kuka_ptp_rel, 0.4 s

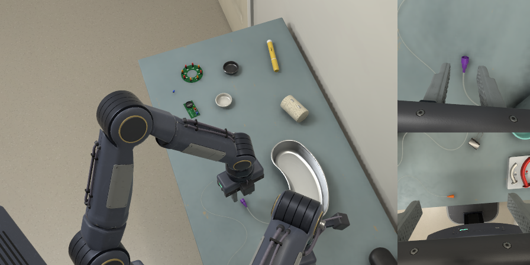R joints -35 36 10 68 -20 91 46, 444 37 306, 0 0 -100, 0 -100 0, 110. L joints 18 27 4 106 -30 46 -72, 433 321 56, 0 0 -100, 98 19 0, 34. Torso joints 480. Camera 253 -300 1419, 8 52 -85, 95 -29 -9

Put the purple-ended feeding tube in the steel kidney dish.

R: PTP_REL {A1 -0.01, A2 -0.05, A3 0.00, A4 0.07, A5 0.00, A6 -0.03, A7 0.03}
L: PTP_REL {A1 -0.35, A2 4.80, A3 -1.59, A4 0.38, A5 -2.29, A6 -5.06, A7 2.49}
